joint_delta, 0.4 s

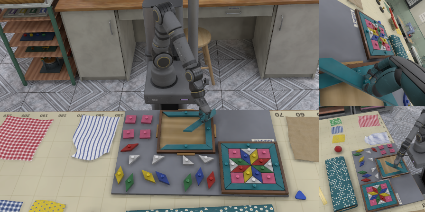R joints -102 2 -69 130 -14 17 9, 387 200 87, 0 -15 -99, 83 55 -8, 7, tips 12 28 105, 20 48 106, 5 47 105. Torso joints 540. Base. Camera 1477 152 1270, -70 -9 -71, -6 100 -7

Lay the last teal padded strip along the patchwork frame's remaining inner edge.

R500309332503555584031493t501505498i500498499m500498499 B500500500
